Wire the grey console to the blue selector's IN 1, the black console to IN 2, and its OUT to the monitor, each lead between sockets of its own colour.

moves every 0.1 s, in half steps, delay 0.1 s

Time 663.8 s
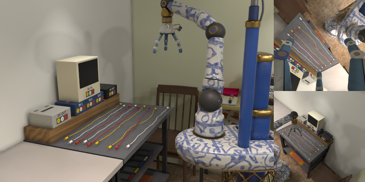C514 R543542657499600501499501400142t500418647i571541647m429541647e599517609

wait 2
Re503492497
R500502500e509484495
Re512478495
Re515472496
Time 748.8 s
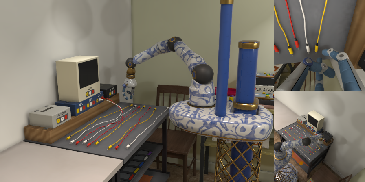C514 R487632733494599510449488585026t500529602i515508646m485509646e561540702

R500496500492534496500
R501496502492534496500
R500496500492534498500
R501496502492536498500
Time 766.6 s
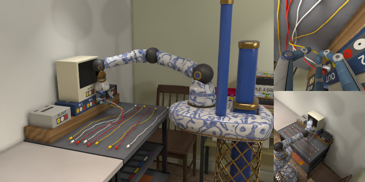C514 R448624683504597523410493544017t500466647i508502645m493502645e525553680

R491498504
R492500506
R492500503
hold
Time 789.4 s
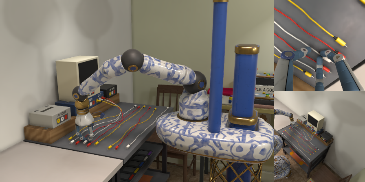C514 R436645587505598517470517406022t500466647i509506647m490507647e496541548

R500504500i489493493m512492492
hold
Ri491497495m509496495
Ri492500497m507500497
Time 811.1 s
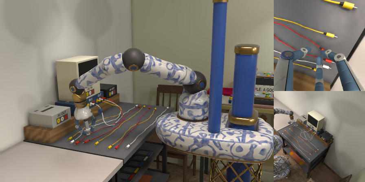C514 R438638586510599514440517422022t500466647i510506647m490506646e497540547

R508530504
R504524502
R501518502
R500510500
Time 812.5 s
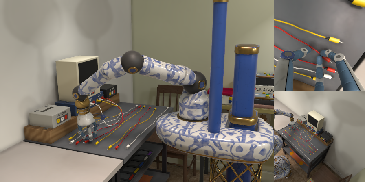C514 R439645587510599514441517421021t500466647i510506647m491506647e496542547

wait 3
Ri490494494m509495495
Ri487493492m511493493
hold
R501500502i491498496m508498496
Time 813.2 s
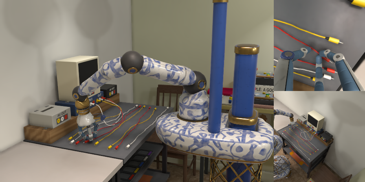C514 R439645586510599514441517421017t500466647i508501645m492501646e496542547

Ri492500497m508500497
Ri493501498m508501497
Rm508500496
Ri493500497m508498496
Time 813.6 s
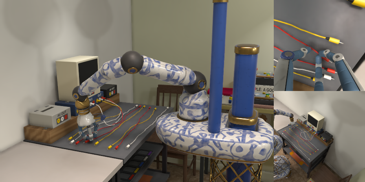C514 R439645587510599514441517421017t500466647i508502645m492502646e496542547

hold
hold
Ri487495492m512496493
Ri486495492
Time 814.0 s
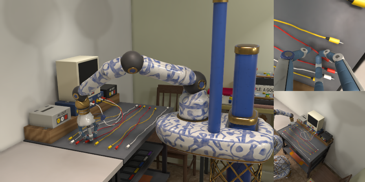C514 R439645587510599514441517421017t500466647i508501645m493501646e496542547

hold
Ri488498494m512498493
Ri490499495
hold
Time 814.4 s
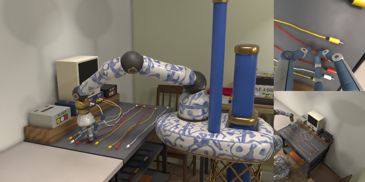C514 R439645587510599514441517421016t500466647i506499644m493500645e496542547

Ri490500495m512499494
hold
hold
R500478500
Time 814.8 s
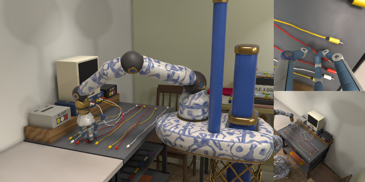C514 R439645587510599514441517421016t500466647i507499644m493500645e496542547

R501454502500502500500
R507432517497510499500e513466508
R509420535496520501500e512460521
R512418553491528501500e509458535
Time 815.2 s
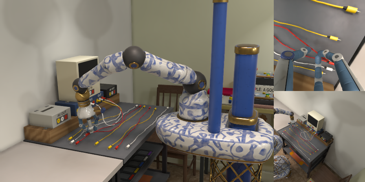C514 R440632591511599511435516426016t500466647i507500644m493500645e499535549

R517422564489532502500
R518428568491536501500
R519432570491536501500
R519440570491536504500
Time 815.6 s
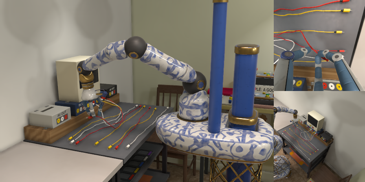C514 R444615605510599501417509445016t500466647i507500644m493500645e500526560

R520446571492536506500
R519456574492534506500e500486546
R519466577492534506500
R521480580493536505500
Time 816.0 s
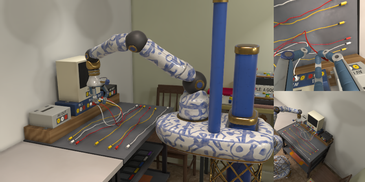C514 R448605621505600492405502469016t500466647i507500644m493500645e501522571

R524490583495536506500
R523502586495534506500e494508555
R523514586496534508500e490516556
R521526587496536508500e491518557
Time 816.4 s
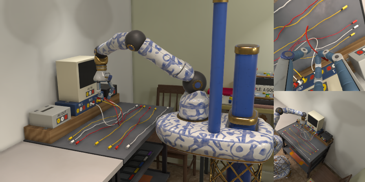C514 R453605640497599487400497496016t500466647i507500644m493500645e500524583

R522534589497536509500e492522562
R518540592497534509500e492530566
R510544592497532509500e491540572
R495544584499520506500
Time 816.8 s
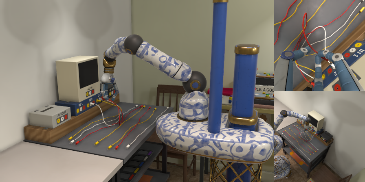C514 R456614660488598486403491522016t500466647i507500644m493500645e498531598

R478544571499508503500
R465538548501502502500
R458530527
R461522514
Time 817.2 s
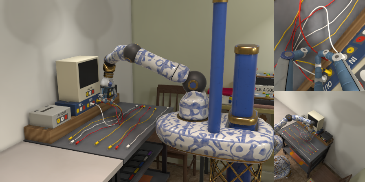C514 R449622672486598486404490526016t500466647i507500644m493500645e496543611

R471516510
R485508506
hold
hold
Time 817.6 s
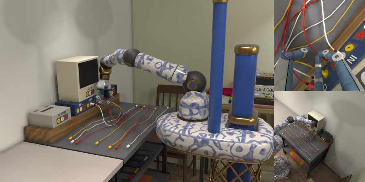C514 R446625673486598486404490526016t500466647i507500644m493500645e496547614

hold
hold
hold
hold
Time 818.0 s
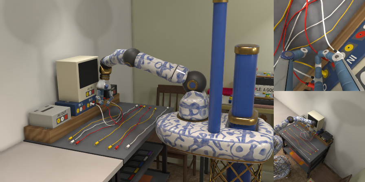C514 R445625673486598486404490526016t500466647i507500644m493500645e496546614

hold
hold
hold
hold
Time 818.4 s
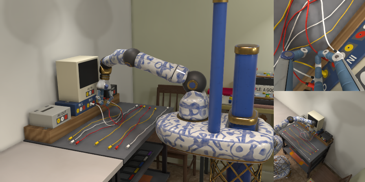C514 R445625673486598486404490526016t500466647i507500644m493500645e496546614

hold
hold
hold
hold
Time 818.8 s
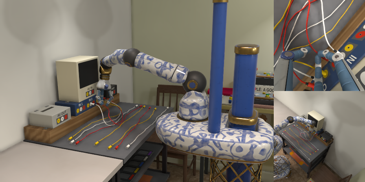C514 R445625673486598486404490526016t500466647i507500644m493500645e496546614

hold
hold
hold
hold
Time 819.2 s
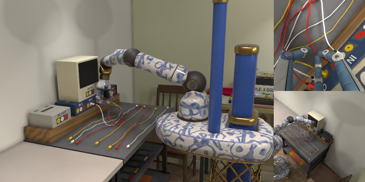C514 R445625673486598486404490526016t500466647i507500644m493500645e496546614

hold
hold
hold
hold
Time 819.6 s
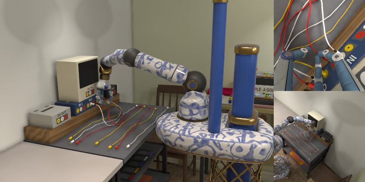C514 R445625673486598486404490526016t500466647i507500644m493500645e496546614

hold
R499500498
R493500500506502498500
R488500504512502496500
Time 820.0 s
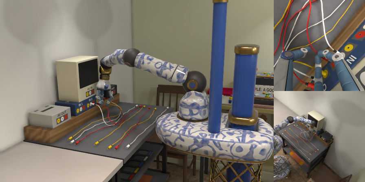C514 R445625673486598488404490526016t500466647i507500644m493500645e496546613

R486498505
R486498505
R491500504
R494500502
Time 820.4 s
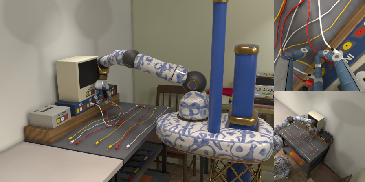C514 R442625674487599492404490526016t500466647i507499644m493500645e495548613

hold
R498500501
hold
hold
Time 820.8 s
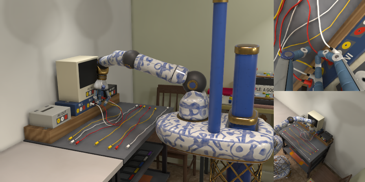C514 R442625674487599492404490526016t500466647i507499644m493500645e495549614

hold
hold
hold
hold
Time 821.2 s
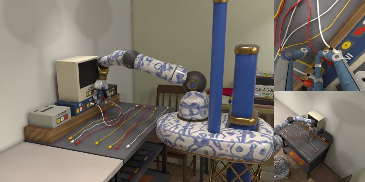C514 R442625674487599492404490526016t500466647i507499644m493500645e495549614

hold
R497496499504504502500
R496494498506508505500
R495494496506510505500
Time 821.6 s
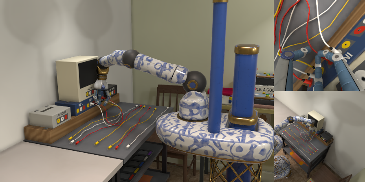C514 R441624674485599494405487529016t500466647i507499644m493499645e495547611

R497494499505510504500
R497496499504506502500
hold
hold
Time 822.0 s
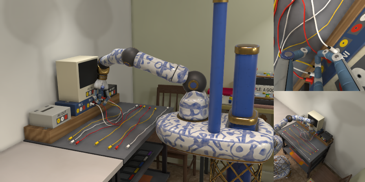C514 R441624674483599498407485533016t500466647i507498644m493498644e494545608

hold
hold
R496498501505504504500e493500486
R493496500507508507500
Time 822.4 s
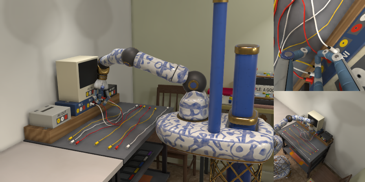C514 R441623674482598499407484534016t500466647i507498644m494498644e494545607

R487496499511508516500
R485496503514506524500
R486498505514504527500
R485502506510504525500
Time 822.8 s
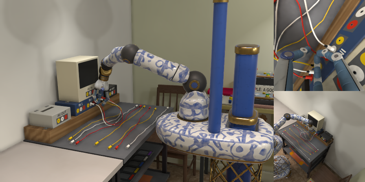C514 R439623674468594508413467536018t500465647i507495643m494495643e494538601

R489502505506502515500
Ri489506497m510506497
R496500501502500499500
R499500498498500494500i489507498m510507498
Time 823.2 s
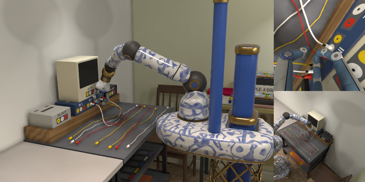C514 R438623675463592511415462536020t500464647i508494643m494494642e495536600

R502500499494498487500i489506497m510506497
R503500498493498483500m511504496
R502500499496500488500
hold
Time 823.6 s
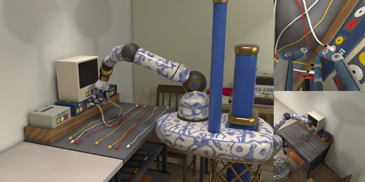C514 R439623674472596507412471537016t500466647i507499644m493498644e494539601

hold
hold
R500500500i507504502m493504502
Ri508505502m492505502
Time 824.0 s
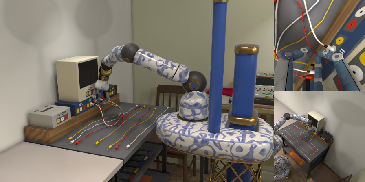C514 R440623674472596507412472537016t500466647i508499644m493499644e494539601

Ri508504501m492504501
Ri506503501m494503501
Ri499502501m500502501
Ri496502501m503502501
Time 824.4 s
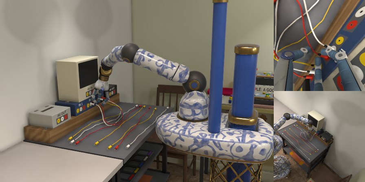C514 R439623674472596507412472537027t500466647i515504646m485504646e494539601

Rm504502501
Ri497501500
Ri497501500
Ri495501500m503500500
Ri494501499m504501499
Ri493501498m506501498
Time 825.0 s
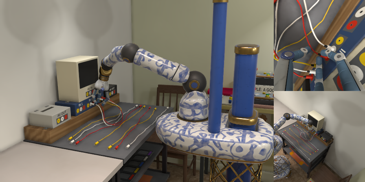C514 R440623674472596507412472537023t500466647i511506648m489505647e494539601

R502498499i492501497m506501498
R513480494i492501496m507500497
R525462483499496498500i492500496
R523458460498486497500i502498500m499499500
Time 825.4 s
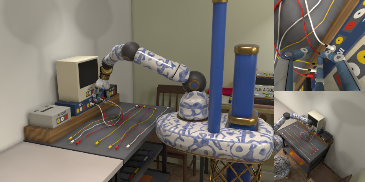C514 R442618672472596507411472536019t500466647i506507645m493506646e496535599

R515468441497474492500e508468463
R509478436496470488500e504480463
R504488461499480491500i502500501
R499496488
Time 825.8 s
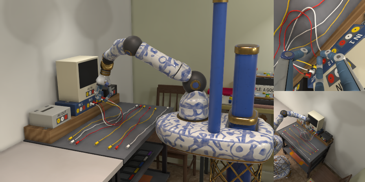C514 R445613661477597501405477520021t500466647i509505646m491506646e497529592

hold
hold
R502498482501492497500
R504494461499482496500
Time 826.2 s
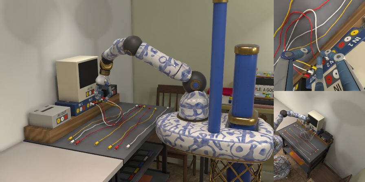C514 R445613659478598500404479517021t500466647i510505647m490506646e497529591

R506492445498474494500
R507492439500470493500
R506494435502468492500
R505494436500466490500e506488462
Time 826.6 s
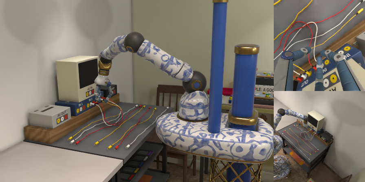C514 R446611646483599497402483495021t500466647i510505647m490506646e500524584

R504496439500466490500e504492463
R505498441502466489500
R505500441503464491500
R505502443503466491500
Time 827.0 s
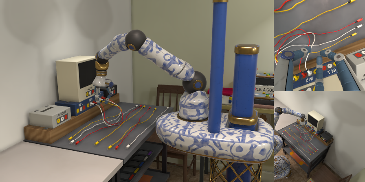C514 R448611632492600495406491469021t500466647i510505647m490506646e501521576

R505504443503466491500
R505506443504466492500
R505506443504466492500e508498463
R503506444504466492500
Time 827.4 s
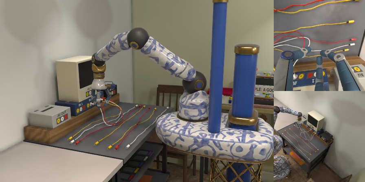C514 R449612620499600498417498445021t500466647i510505647m490506646e503519568

R503508444507466493500
R505510443507466493500
R504510442505466494500
R504512442505466494500
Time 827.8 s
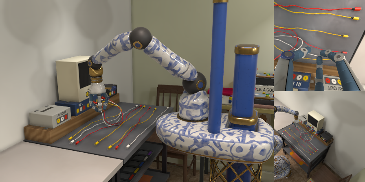C514 R450614607504600503434505425021t500466647i510505647m490506646e506518560

R504512439508466494500e514500457
R503514437509466496500e514502454
R502520436508466497500e515504458
R500524437508466497500
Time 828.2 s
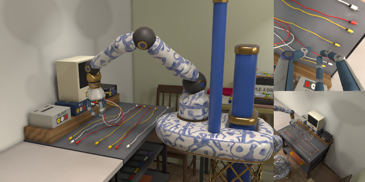C514 R451618593505599511457512411021t500466647i510505647m490506646e510518551

R498528441508468497500
R496534445508472497500
R492542457504482499500
R489544466502492499500
